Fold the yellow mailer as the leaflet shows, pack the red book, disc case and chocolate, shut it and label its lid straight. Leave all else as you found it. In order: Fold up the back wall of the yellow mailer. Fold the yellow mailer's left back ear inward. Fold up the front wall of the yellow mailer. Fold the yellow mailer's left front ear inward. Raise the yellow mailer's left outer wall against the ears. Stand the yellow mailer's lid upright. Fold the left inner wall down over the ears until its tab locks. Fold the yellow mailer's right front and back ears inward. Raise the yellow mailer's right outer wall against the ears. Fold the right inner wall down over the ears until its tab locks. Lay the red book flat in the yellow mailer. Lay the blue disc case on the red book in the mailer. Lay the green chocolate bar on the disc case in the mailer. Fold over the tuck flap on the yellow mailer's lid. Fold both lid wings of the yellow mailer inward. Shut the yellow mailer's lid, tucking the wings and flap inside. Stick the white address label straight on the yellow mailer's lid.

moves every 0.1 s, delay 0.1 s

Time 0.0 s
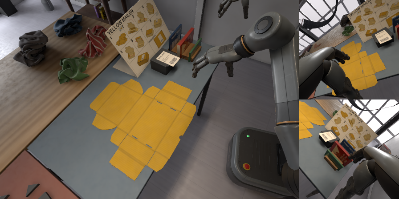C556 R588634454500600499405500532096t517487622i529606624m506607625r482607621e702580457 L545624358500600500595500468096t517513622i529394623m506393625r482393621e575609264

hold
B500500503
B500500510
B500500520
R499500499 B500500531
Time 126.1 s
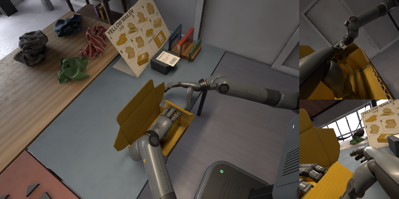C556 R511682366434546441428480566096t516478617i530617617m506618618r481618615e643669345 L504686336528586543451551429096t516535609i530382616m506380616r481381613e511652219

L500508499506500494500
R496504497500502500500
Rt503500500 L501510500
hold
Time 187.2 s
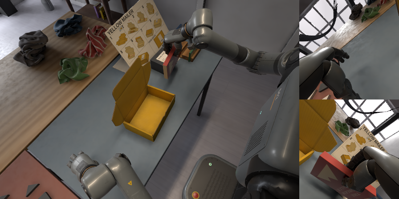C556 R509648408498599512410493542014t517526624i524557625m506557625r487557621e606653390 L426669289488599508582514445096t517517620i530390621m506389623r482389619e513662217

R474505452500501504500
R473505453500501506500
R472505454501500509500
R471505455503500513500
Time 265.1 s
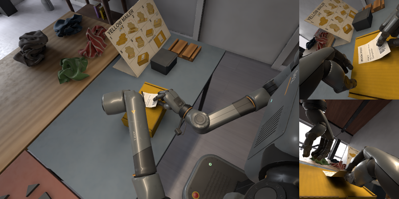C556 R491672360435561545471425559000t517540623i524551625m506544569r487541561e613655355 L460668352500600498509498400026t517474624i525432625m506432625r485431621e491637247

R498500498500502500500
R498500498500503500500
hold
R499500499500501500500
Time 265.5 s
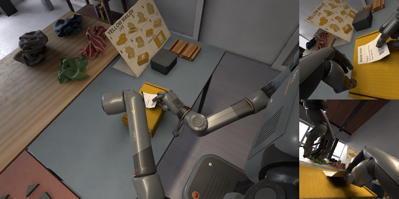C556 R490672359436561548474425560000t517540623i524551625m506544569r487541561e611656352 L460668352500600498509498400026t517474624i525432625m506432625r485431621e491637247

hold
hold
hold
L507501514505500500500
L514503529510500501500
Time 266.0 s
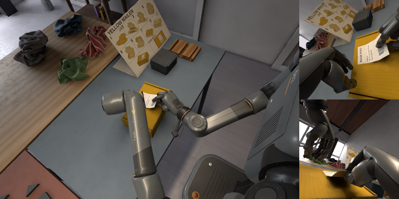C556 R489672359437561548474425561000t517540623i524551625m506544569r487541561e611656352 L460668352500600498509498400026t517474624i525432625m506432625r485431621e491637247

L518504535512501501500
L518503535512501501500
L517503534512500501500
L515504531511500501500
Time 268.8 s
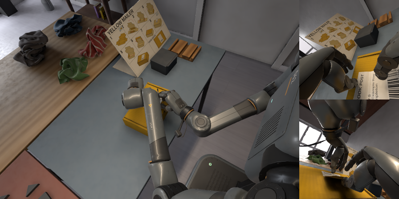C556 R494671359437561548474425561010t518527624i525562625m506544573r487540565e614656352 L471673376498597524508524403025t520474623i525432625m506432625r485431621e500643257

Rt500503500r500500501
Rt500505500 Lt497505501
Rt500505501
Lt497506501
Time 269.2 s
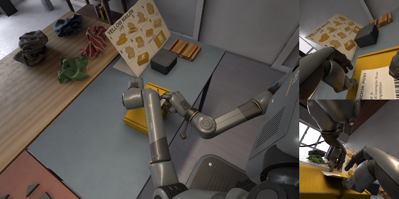C556 R497670357436561548474425561008t517528623i525562625m506544574r487540566e617655351 L471673376498597524508524403024t517473624i525432625m506432625r485431621e500643257

hold
R498501501
R498502501
R498502502 Lt497507501
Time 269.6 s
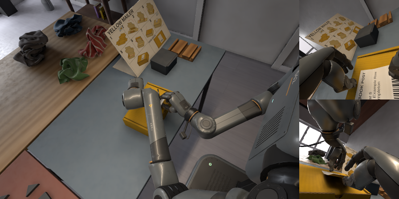C556 R497671357436561548474425561005t517531624i525562625m506544574r487540566e617655351 L471673376498597524508524403024t517473624i525432625m506432625r485431621e500643257

hold
hold
Lt497508501
R500498507500499498500 L497506498
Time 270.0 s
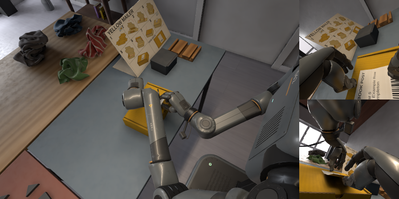C556 R496671357436561548474425561005t517531624i525562625m506544574r487540566e617655351 L471673376498597524508524403024t517473624i525432625m506432625r485431621e500643257

R504492519501497496500 L497500498
R506490525501496496500 L500497496496500500500
R505492521501497497500e511492518 L506498491490500499500t498507501
R504494516501498497500 L510500488485500499500t501499500
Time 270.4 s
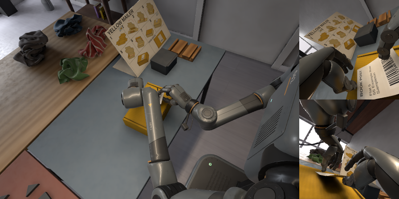C556 R498668365438563546468426559005t517531624i525562625m506544574r487540566e621654356 L471673375498598519508519402031t515480624i525432625m506432625r485431621e500643257

R504494515501497497500 L511500486483500499500t502495499
R504494519501497497500 L509504489487500499500t502494499
R504492527502496496500 L504510495493500499500
R503493531502495495500 L501511499498500500500
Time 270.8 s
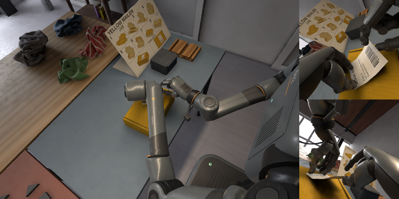C556 R500665373439565544461426556005t517531624i525562625m506544574r487540566e624651362 L475674369500600499509499400027t516476624i525432625m506432625r485431621e497640259

R501494533502495494500
R499495535502495494500 L500504499
R496497537501495495500 L500497499i500498500
R495498537501496495500e500486524 L507493496
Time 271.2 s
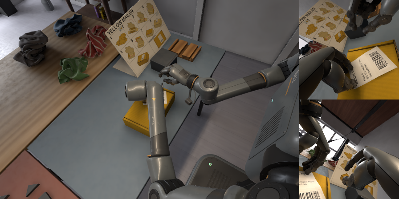C556 R500663388441569541451429550005t517531624i525562625m506544574r487540566e628645371 L476675369500600499509499400026t516475624i525433625m506432624r485431621e497640260

R494499538502496495500e498484525 L520494490i500499500
R494500538502495495500 L523502487
R493501538502495494500 L513510493
R494501529501496496500 L503512499i500501500
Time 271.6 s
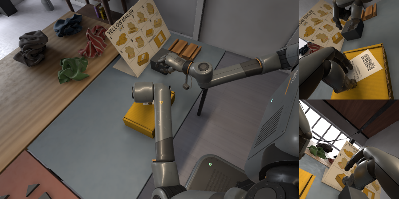C556 R497663405444573539442432544005t517531624i525562625m506544574r487540566e627638382 L483674365500600498509498400027t516475624i526431625m506432624r485431621e499642256

R496501514 L499507501
R499500504500500499500 L499502499
R500500500 L499495498i500498501m500498501
L506492495
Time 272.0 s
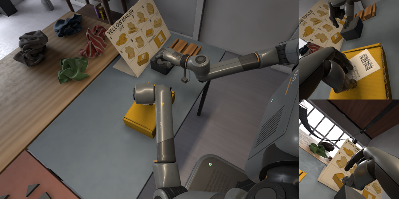C556 R496663411445574538439433542005t517531624i525562625m506544574r487540566e626635386 L483675365500600499509499400026t516475624i525433624m506432624r485431621e500643255

L520494490
L523502489
L513510494
L502511498
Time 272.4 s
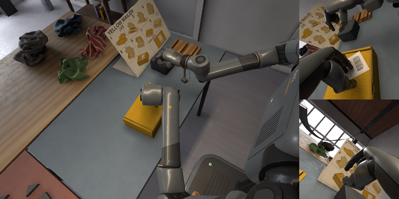C556 R496663410445574538439433542005t517531624i525562625m506544574r487540566e626636386 L490674362500600498509498400027t516475624i525432625m506432625r485431621e502645252

L499506500
L499501499
L499492499i500499500
L493481496500498500500
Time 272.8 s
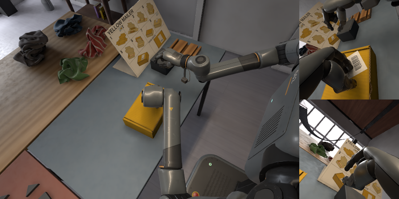C556 R496663410445574538439433542005t517531624i525562625m506544574r487540566e626636386 L490675362500600498509498400026t516475624i525432625m506432625r485431621e503645251

R501499501 L483472489501495500500
R501498502 L475474477502493500500
R502497503 L472483466504491501500
R502497504 L470488460504488502500
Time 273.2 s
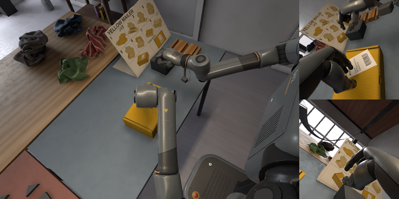C556 R496663411445574538439433542005t517531624i525562625m506544574r487540566e626635386 L482665355499600501517501401027t516475624i525432625m506432625r485431621e501644248

R502497504 L470489458504488501500
R503498504 L470490459504488501500
R503498504 L470491460504488501500
R502497505 L470490460504488502500
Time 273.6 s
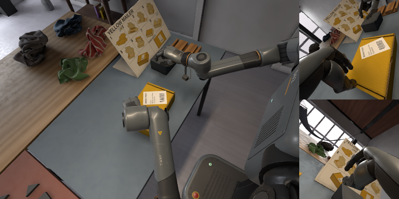C556 R497662413445575538439433542005t517531624i525562625m506544574r487540566e627634386 L469660336497600508535508407027t516475624i525432625m506432625r485431621e504644231

R502497505 L470490459504488502500
R502498503 L478492469502491501500
L490496485
L498500497500499500500
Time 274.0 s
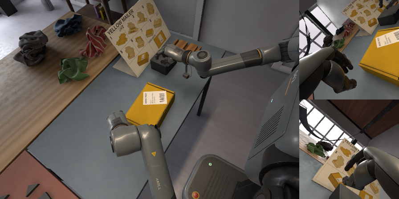C556 R498661415445574538439433542005t517531624i525562625m506544574r487540566e628633387 L458656321493599512548514413027t516475624i525432625m506432625r485431621e509643219

hold
hold
hold
L500500500
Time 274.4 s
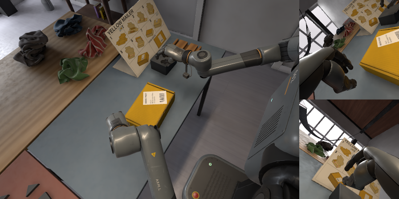C556 R498661415445574538439433542005t517531624i525562625m506544574r487540566e628633387 L458656321493599512548514414027t516475624i525432625m506432625r485431621e509643218

R501499499
R501499499
hold
hold
R497499488497497494500t500495500i500504500e497489512
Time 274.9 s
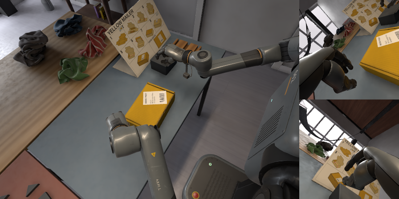C556 R498661415445574538439433542005t517531624i525562625m506544574r487540566e628633387 L458656321493599512548514414027t516475624i525432625m506432625r485431621e509643218

R494499477494494488500t500490500i501510500e493480522
R493500474493492486500t500485500i501515501e489478523
R493500474493492485500t500482499i502517500
R494500474493493485500t500484500i501515500
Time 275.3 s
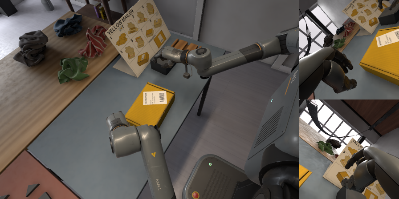C556 R496661406454584529427446541018t517522624i526571625m506544574r487540566e625627394 L458656321493599512548514414027t516475624i525432625m506432625r485431621e509643218

R494500474493493485500
R493500473492492485500t500495500
R493500473492492485500
R493500474493492485500
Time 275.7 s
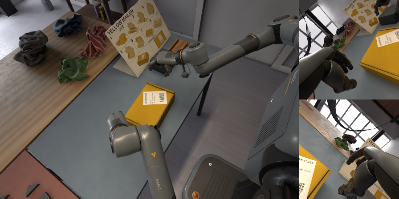C556 R494661394472595515412468536041t517507624i527585625m506544574r487540566e617619401 L458656321493599512548514414027t516475624i525432625m506432625r485431621e509643218

R492501473493492486500
R490507472494491488500
R489515472495490490500e473500501
R487523473497489495500e477506497
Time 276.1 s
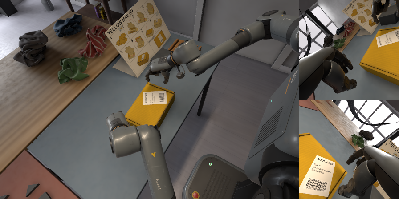C556 R491663381491600504404491526041t517507624i527586625m506544574r487540566e605616404 L458656321493599512548514414027t516475624i525432625m506432625r485431621e509643218

R486526476499490499500
R492520485500494500500
R498511495
R500507500
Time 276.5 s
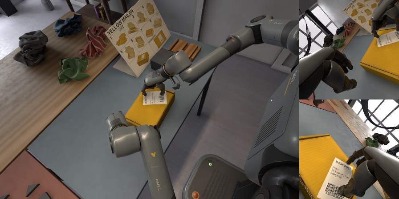C556 R487673371496600501401496513041t517507624i527586625m506544574r487540566e597619402 L458656321493599512548514414027t516475624i525432625m506432625r485431621e509643218

R500507501
hold
R500501500
hold
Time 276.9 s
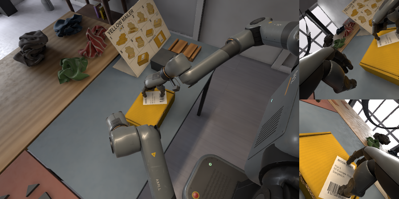C556 R486676371496600501401496512041t517507624i527586625m506544574r487540566e597621402 L458656321493599512548514414027t516475624i525432625m506432625r485431621e509643218

hold
R502503499
R503505498500501500500
R501504497500504500500
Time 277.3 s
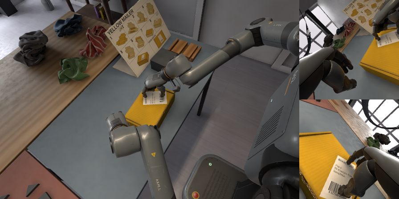C556 R487677371496600501401496513041t517507624i527586625m506544574r487540566e597621401 L458656321493599512548514414027t516475624i525432625m506432625r485431621e509643218

R499501497500507500500
R498501497500509500500
R497501496500510500500t501500500
R498501496500509500500
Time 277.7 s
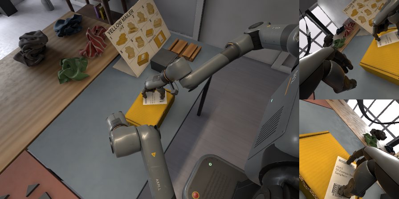C556 R487677370496600501403496523042t516506623i527586625m506544574r487540566e597624399 L458656321493599512548514414027t516475624i525432625m506432625r485431621e509643218

R498501496500508501500
R499501498500505501500t502501500
hold
hold
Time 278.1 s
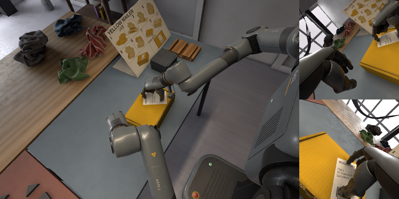C556 R486677368496600501406496532042t516506623i527586625m506544574r487540566e595627397 L458656321493599512548514414027t516475624i525432625m506432625r485431621e509643218

R499500500 L499505499504497495500t500502500i500498500m500498500r500498500
L499511498508493490500t500508500i501492500m500492500r499492500
R500499500t502502501 L499513498510491488500t501513500i501487500m500487500r499489500
R500498500 L499512498510491488500t501517500i502484500m500484500r499484500
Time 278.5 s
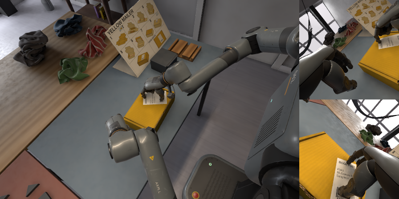C556 R486677368496600501406496532042t517506623i527586625m506544574r487540566e595627397 L458659321502598520556515418036t516479624i526427625m506427625r485427621e512645218

R500498500t500501500 L499512498509491488500t500518500i502483500m500482500r498482500
R500498500t499499500 L499513497509491488500t500519500i502482500m500482500r498483500
R500498500 L499513497510491488500t500517500i502484500m500484500r499486499
R500497500t499499500 L500513498510491488500r499489499
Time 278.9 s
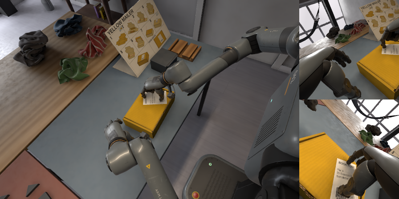C556 R486676368496600501406495533041t518507624i527586625m506544574r487540566e595627397 L458664321516592535569515429080t517502624i528405625m506405625r483406622e520648218

L500513498509491488500t500504499m500495499
R500498500 L500513498509491488500r500497500
R500498501 L500513497510491488500e519506506
R500498500 L500513497510491488500
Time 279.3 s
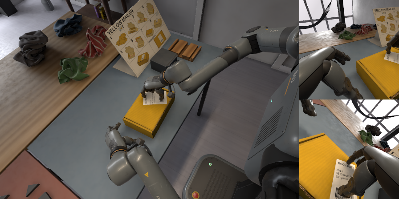C556 R486675368496600501406495533042t517506624i527586625m506544574r487540566e595627397 L458670320526582552580511442094t517508623i529398625m506398624r482397621e528651219

R500498500 L500514498509491488500
R500498501 L501514499509492488500
R500498508500497499500 L503515503508493490500
R499498517500493499500 L506518509506494492500
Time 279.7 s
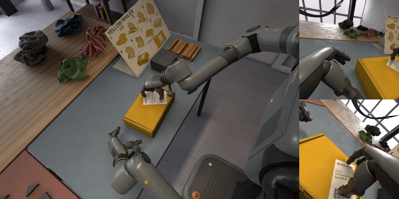C556 R486674369496600501405496532042t517506624i527586625m506544574r487540566e595626397 L458675320532567567589503454094t517509623i529398625m506397624r482398621e536653222

R498499529500487499500 L511521517503497496500
R498501535500485500500e508475516 L513521522501499499500
R498502524500490500500e504483510 L510512517
R500505508 L506504509
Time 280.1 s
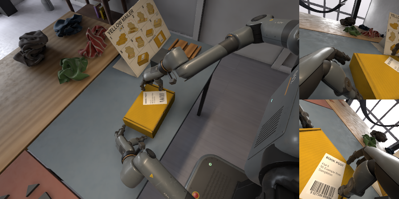C556 R485674382496600501401496514042t517506624i527586625m506544574r487540566e597619403 L463684328533562571590500457094t517509623i529398625m506397624r482398621e540655227

R500507499 L504500505
R500507498500501500500 L503499504
R500504498500503500500
R501502498500506500500 L501500502
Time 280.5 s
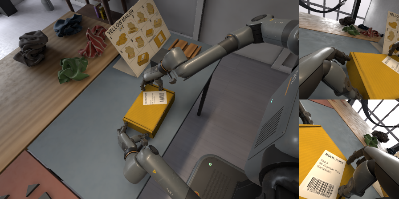C556 R485677382497600501401497514042t517506624i527586625m506544574r487540566e597618403 L464684330533562571590500457094t517509623i529398625m506397624r482398621e541656229

R501502497500507500500
R501502495500507500500
R501502494499507500500t503500500
R501501494499506501500t505500500 Lt501500500
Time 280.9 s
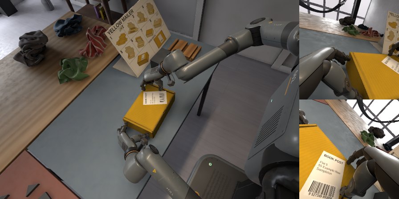C556 R485677381497600501403497523041t512507623i527586625m506544574r487540566e597621401 L464684331533562571590500457095t516509623i529398625m506397624r482398621e541656230

R501501495500504501500t507499500
Rt509500500
R499501496499501500500t510500501 Lt503499501
Rt511501501
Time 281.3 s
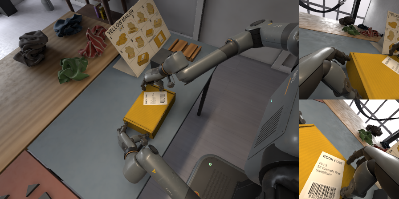C556 R485677381497600502404496527042t512506623i527586625m506544574r487540566e597622401 L464684330533563571590500457096t515510622i529398625m506397624r482398621e541656229

Rt512501501 Lt503498500
Rt512502501
Rt513502501i500501500
R499502494 L502501503t504497501
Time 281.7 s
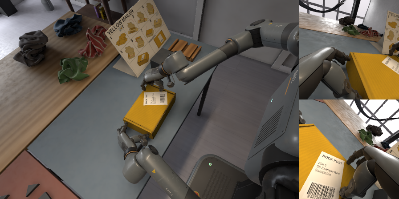C556 R485677381497600502404497527043t513505623i527586625m506544574r487540566e597622401 L464684330533563570590500457096t515510622i529398625m506397624r482398621e541656229

R499504492t513502500 L502501504i500500499
R498504490t507503501i500497500 Lt505496501
R498504488t504507501i499493500m500500497r500500498 L502501504t505494501i500499499
R498504487r500500497
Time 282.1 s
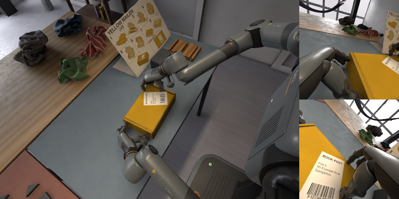C556 R485677380497600502404496527043t511505623i527585625m506544574r487540566e597622400 L464684330533563570590500457096t515511622i528399625m506397624r482398621e541656229

R499504488m500500497 Lt506494501i500498498
Ri500497500m500500497r500500497 Li500497498
Rt510504501i500499500m500500497r500500497 Li500496497
Rt510502501m500500497 Lt507496501i501495497
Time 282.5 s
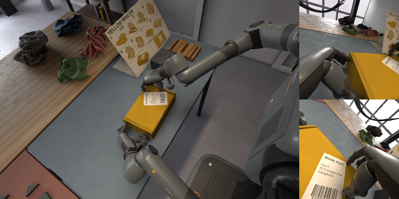C556 R485677379496600502404496527040t506507623i527583625m506544570r487540563e596623400 L464684330534563570590500456094t515509622i529399625m506397624r482398621e541656229

Ri500501500m500500499r500501499 Lt507496501i500496497
Rm500500501r500501501 Li500498499
Rt510501501m500500502r500500502 Li500502502
Ri500502500m500500503r500500502 Lt508496501
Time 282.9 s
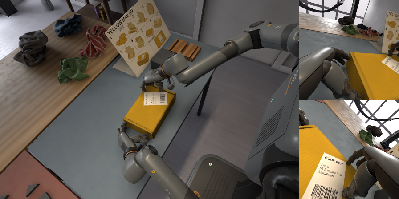C556 R485677379496600502404496527040t506507623i527583625m506544569r487541562e596623400 L464684330534563570590500456096t515509622i529394622m506397624r482398621e540656229

Rr500500502 Li500504502
R499503494m500500502r500500502
R499502495m500500502 Lt508496501i500504501
R499501496 Lt508496501
R499501497i500502500 Lt508496501i500503501
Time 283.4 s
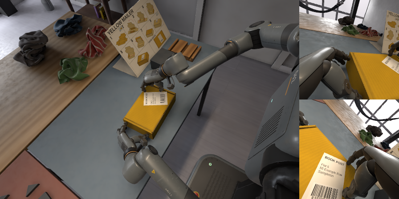C556 R485677379497600502404496527040t506507622i527583625m506544572r487541564e597623400 L464684330534563570590501456095t516509622i529397624m506397624r482398621e540656229

Rt510500501r500500501 Lt508496501
hold
hold
R500499503t511500501i500503500m500500502r500500502 Lt508496501
R502496508t513501501i501504500
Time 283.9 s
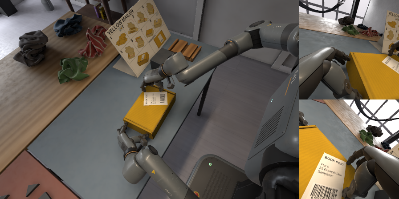C556 R485677379497600502404496527041t507506622i527584625m506544573r487541565e597623400 L464684330534563570590501456094t517509622i529398625m506397624r482398621e541656229

R507492504t512501501
R514490499500502499500t502501500i500501500 Li500499500
R519493496499504496500t498500500i500499500 Lt501499500
R521496496498507493500 Lt499499500
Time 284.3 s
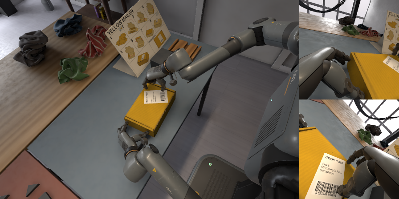C556 R489674380498600501404498529042t519507623i527587625m506544575r487541567e600621401 L465684331533562571590500457091t523506623i529399625m506397624r482398621e541656230

R522498496498508491500e504493504 Lt498499500
R521500496498507491500 Lt497499500
R514503498499505494500 Lt496501501
R505506499 Lt496503500
